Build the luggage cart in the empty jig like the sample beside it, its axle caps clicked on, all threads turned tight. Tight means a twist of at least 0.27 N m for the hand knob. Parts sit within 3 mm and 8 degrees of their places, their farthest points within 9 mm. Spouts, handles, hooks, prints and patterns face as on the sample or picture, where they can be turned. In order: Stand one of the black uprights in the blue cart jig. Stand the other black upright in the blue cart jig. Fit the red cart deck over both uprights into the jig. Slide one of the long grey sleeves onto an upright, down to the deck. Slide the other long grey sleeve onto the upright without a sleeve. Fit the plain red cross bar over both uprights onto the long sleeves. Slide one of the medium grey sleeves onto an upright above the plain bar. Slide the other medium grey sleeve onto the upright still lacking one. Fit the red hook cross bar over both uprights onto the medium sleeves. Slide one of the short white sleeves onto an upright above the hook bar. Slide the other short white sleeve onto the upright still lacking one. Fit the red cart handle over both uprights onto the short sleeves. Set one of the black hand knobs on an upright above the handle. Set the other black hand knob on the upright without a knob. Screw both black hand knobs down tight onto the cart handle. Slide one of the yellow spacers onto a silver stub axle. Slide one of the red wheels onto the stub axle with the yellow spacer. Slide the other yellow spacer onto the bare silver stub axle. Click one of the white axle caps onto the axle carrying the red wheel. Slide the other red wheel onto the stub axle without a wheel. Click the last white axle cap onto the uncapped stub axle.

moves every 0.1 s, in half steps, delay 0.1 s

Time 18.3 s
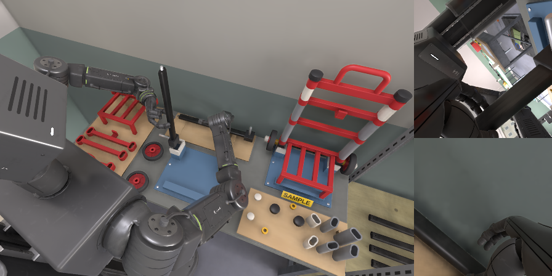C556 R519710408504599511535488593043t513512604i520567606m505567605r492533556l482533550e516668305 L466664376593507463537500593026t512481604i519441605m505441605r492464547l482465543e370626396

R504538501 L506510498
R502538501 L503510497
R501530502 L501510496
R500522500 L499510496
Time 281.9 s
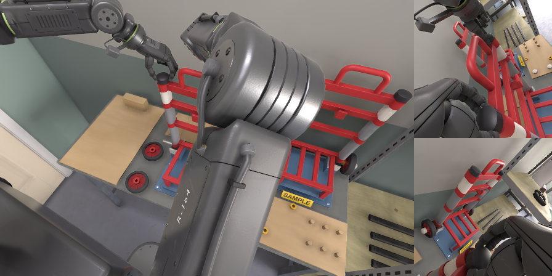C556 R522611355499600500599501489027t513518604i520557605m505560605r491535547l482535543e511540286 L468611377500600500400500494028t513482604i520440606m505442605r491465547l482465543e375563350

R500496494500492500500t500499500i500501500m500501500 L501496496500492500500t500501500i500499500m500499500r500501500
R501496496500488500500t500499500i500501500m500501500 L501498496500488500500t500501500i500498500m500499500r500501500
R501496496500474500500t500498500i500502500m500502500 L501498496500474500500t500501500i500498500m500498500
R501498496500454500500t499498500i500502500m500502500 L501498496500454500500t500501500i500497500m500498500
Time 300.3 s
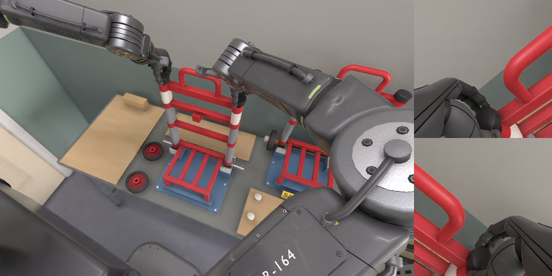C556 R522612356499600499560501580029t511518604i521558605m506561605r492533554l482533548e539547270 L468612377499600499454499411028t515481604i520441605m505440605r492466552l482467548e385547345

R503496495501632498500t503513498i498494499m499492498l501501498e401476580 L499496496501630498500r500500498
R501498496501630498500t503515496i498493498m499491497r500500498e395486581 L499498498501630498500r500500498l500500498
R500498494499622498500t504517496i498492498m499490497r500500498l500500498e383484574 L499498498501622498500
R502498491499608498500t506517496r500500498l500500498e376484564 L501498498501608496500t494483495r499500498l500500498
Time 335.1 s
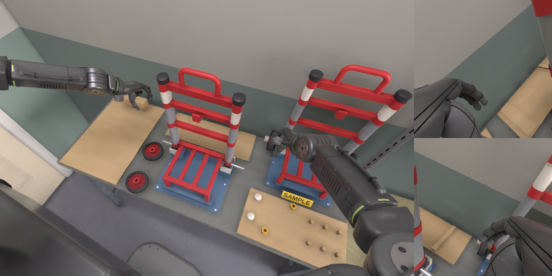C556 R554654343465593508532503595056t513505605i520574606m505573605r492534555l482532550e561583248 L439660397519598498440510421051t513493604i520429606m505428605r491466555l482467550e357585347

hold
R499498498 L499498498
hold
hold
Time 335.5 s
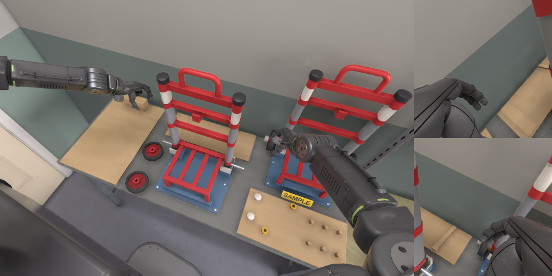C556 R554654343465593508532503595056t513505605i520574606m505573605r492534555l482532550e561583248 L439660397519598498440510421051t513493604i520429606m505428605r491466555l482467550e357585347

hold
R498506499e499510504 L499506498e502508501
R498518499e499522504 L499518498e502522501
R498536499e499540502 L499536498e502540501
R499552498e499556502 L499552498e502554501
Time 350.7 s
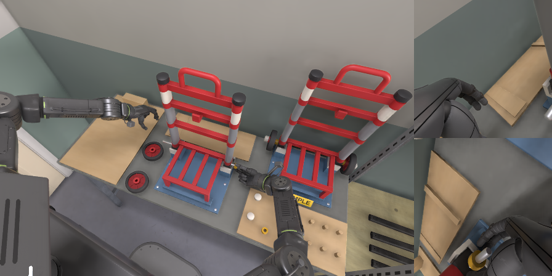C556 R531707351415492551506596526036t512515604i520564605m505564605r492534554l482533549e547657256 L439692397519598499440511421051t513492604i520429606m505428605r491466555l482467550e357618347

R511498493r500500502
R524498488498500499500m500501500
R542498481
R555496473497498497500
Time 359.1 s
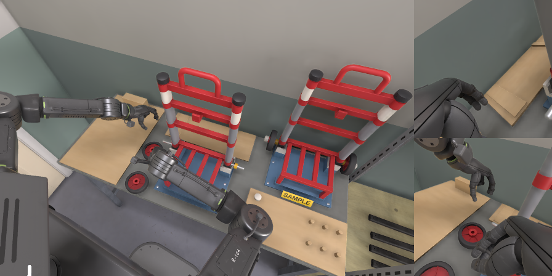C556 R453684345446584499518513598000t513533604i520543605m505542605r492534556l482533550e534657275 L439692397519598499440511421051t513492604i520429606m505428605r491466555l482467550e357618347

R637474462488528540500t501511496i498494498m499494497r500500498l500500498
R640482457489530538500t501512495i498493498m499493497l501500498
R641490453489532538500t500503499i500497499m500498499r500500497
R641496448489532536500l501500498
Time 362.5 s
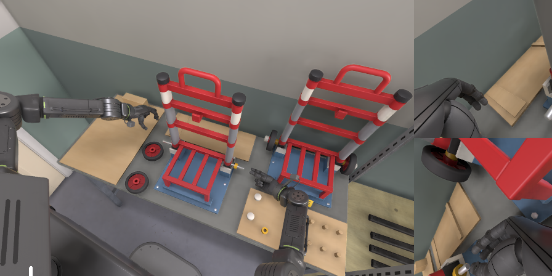C556 R547707345412492548522582554018t512523605i522553607m506554605r492535552l482533548e544665250 L439692397519598499440511421051t513493604i520429606m505428605r491466555l482467550e357618347

R513480472502496491500t501496500i498505499r500500502
R498462459504494482500t501499500e533478437
R480446449505490474500
R459428438507486465500r500499501
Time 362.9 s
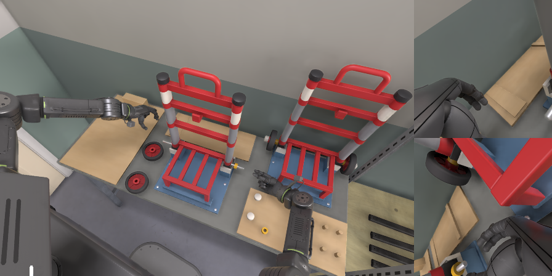C556 R549704342411496546524580555039t512513604i520565605m506565605r492535554l482533550e546663246 L439692397519598499440511421051t513492604i520429606m505428605r491466555l482467550e357618347

R440418431508484461500
R424414433512482458500
R412418442512478458500
R401428460514476457500
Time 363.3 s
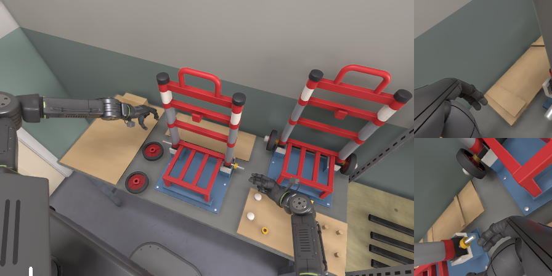C556 R540692330409515539538570561039t513513604i520565605m506565605r492534555l482533550e555652225 L439692397519598499440511421051t513493604i520429606m505428605r491466555l482467550e357618347

R392438477514474457500
R383448494514472459500
R375458506515470461500
R370466518515468461500
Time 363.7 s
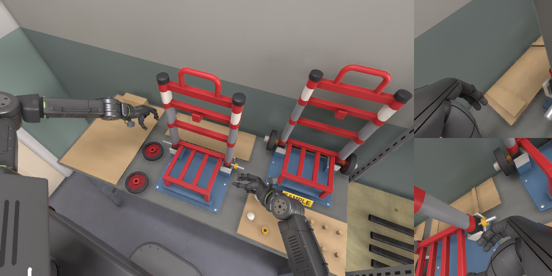C556 R523683326410535528543555571039t513513604i520565605m506565605r492534555l482533550e557646223 L439692397519598499440511421051t513492604i520429606m505428605r491466555l482467550e357618347

R366472527515468463500
R362478534513468463500
R360484541513468463500e477534608
R357490546514468465500e468534620
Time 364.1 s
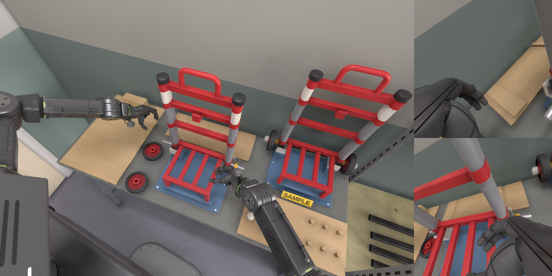C556 R501679330415551515540541582039t513513604i520565605m506565605r492534555l482533550e555651235 L439692397519598499440511421051t513492604i520429606m505428605r491466555l482467550e357618347

R357494548514468465500
R357498548514468465500
R357502546513468463500
R358508544513470462500
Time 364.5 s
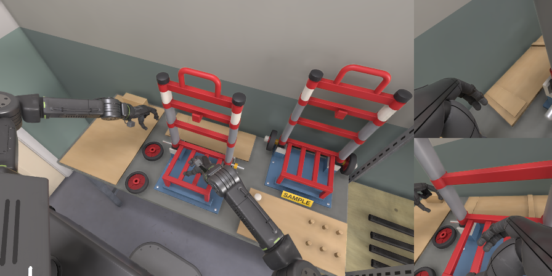C556 R479679338425566505531528591039t513513604i520565605m506565605r492534555l482533550e547656256 L439692397519598499440511421051t513492604i520429606m505428605r491466555l482467550e357618347

R359514539513470462500
R364522532512472460500e409504617
R368532524514474459500e404500606
R376546514514476457500
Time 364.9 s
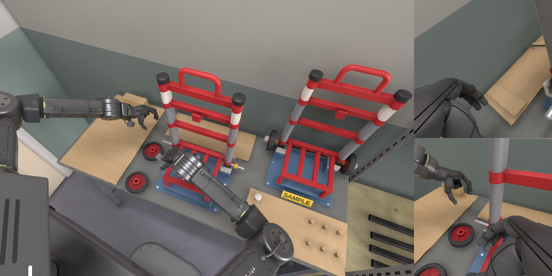C556 R459682344439579499521518596039t513513604i520565605m506565605r492534555l482533550e537658271 L439692397519598499440511421051t513493604i520429606m505428605r491466555l482467550e357618347

R386556505512480458500
R417550497507486465500
R446540491505492474500
R468532488503496481500
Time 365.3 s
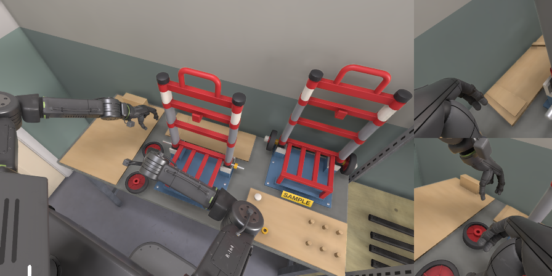C556 R441690346459591498512508599039t513513604i520565605m506565605r492534555l482533550e522658284 L439692397519598499440511421051t513493604i520429606m505428605r491466555l482467550e357618347

R474534486504496482500
R471536485504496482500
R469536485504496482500
R469538485503496481500
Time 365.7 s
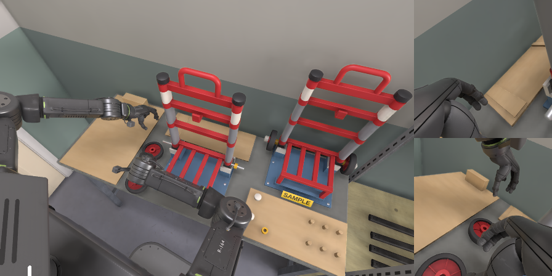C556 R436697344470595499510504599039t513513604i520565605m506565605r492534555l482533550e514660287 L439692397519598499440511421051t513492604i520429606m505428605r491466555l482467550e357618347

R469536485503496481500
R471538485503496481500e460502513
R471536485504496482500e462502512
R476530488502496485500
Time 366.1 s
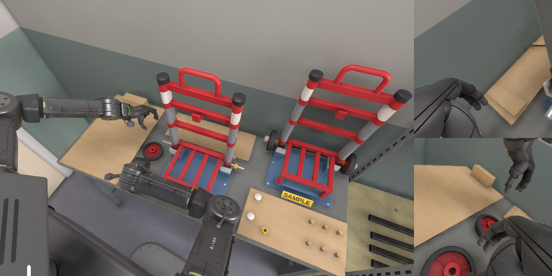C556 R431702342479598500508502600039t513513604i520565605m506565605r492534555l482533550e509661289 L439692397519598499440511421051t513493604i520429606m505428605r491466555l482467550e357618347

R480522489503498489500
R490512492
hold
hold
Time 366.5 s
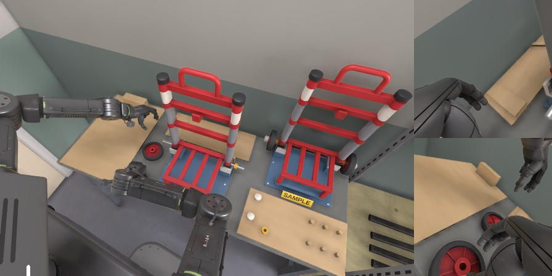C556 R428707341486599501507500600039t513513604i520565605m506565605r492534555l482533550e504661290 L439692397519598499440511421051t513492604i520429606m505428605r491466555l482467550e357618347

hold
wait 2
R499508498
R499516498
R497528497e489520489
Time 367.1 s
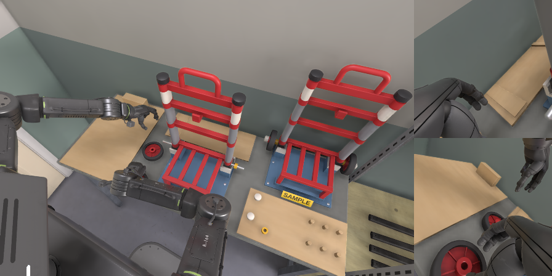C556 R428708341487599501507500600039t513513604i520565605m506565605r492534555l482533550e504662290 L439692397519598499440511421051t513493604i520429606m505428605r491466555l482467550e357618347

R495534497500498500500e484532479
R495538497e481538474
R496536499e481536474
R498530499e484530477
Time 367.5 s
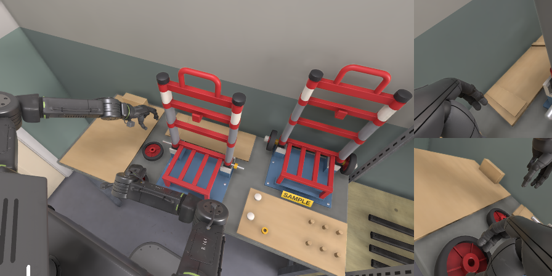C556 R427714341487599500506500600039t513513604i520565605m506565605r492534555l482533550e502667286 L439692397519598499440511421051t513492604i520429606m505428605r491466555l482467550e357618347

R498522499e487524481
R499514496e491516488
hold
hold
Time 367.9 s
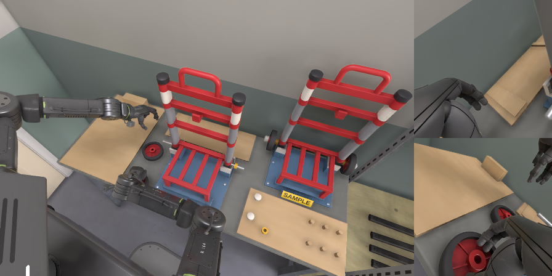C556 R427717341487599501506500600039t513513604i520565605m506565605r492534555l482533550e500670284 L439692397519598499440511421051t513493604i520429606m505428605r491466555l482467550e358618347

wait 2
Rt500505500i500495500m500495500
R499500498
R499502498t500505500i500495500m500495500
Rt500504500i500495500m500495500
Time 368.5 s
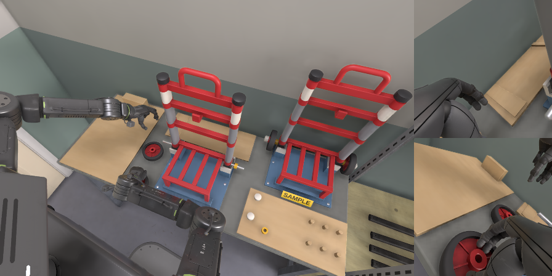C556 R427717341487599501506500600031t513517604i520561605m506560605r492534555l482533550e500670283 L439692397519598499440511421051t513493604i520429606m505428605r491466555l482467550e357618347

R501502498t500504500i500495500m500495500
Rt500504500i500495500m500495500
Rt500504500i500495500m500495500
Rt500499500i500495500m500495500
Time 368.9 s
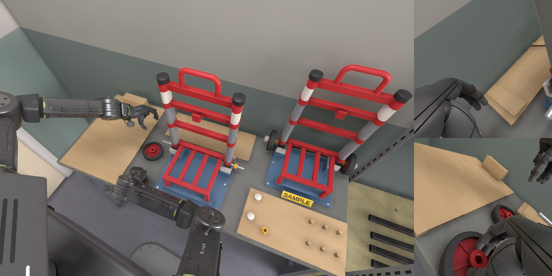C556 R427717341487599501506500600024t513520605i520556605m506556605r492534555l482533550e500670283 L439692397519598499440511421051t513493604i520429606m505428605r491466555l482467550e357618347

Rt500502500i500499500m500499500
Rt500511498i500497499m499497499r500500499l500500499
Rt501521495i499495498m499495498r500500497l500500498
Rt502525492i499491497m499492496l501500498
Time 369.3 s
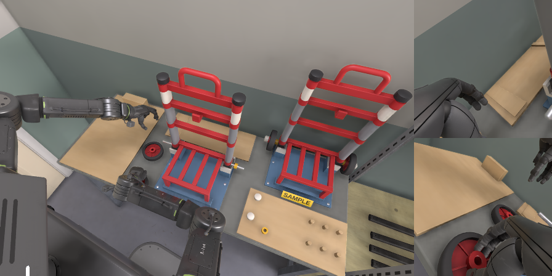C556 R427718341487599501506500600021t513520605i520554605m505554605r492534555l482533549e500670283 L439692397519598499440511421051t513492604i520429606m505428605r491466555l482467550e358618347

Rt502522492l501501498
Rt502522492i498488496m500490496r500500498l501501498
R499496498i498488496r500500498
R499490498t501522493r500500498l500500498
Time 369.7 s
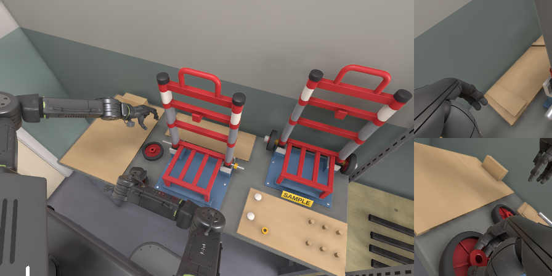C556 R427718341487599501506500600019t513522604i520554605m505554605r492534552l483533547e500670283 L439692397519598499440511421051t513492604i520429606m505428605r491466555l482467550e358618347

R499480498
R499468498t502519495i499490497m500491497r500500498l500500498
R501468498t502515496i499491497m500492497r500500498
R501476498l500501498
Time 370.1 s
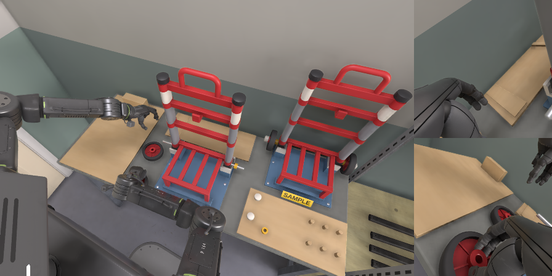C556 R427715341487599501506500600020t512522604i520554605m506554605r492534550l482533545e500670284 L439692397519598498440511421051t513492604i520429606m505428605r491466555l482467550e357618347

Rt503518495i498490497m499491496r499501499
Rt503520494i498489497m499490496
Rt503522493m499489496r500501499l500501499
Ri498488496r500501499
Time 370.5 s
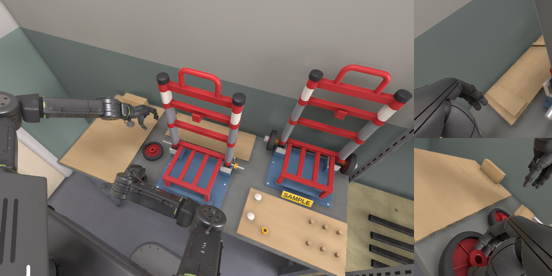C556 R427713341487599501506500600020t512522605i520554605m505554605r492534548l482534543e500669284 L439692397519598499440511421051t513492604i520429606m505428605r491466555l482467550e357618347

R501494498
R501484498r500501499
R501472498
R504460499
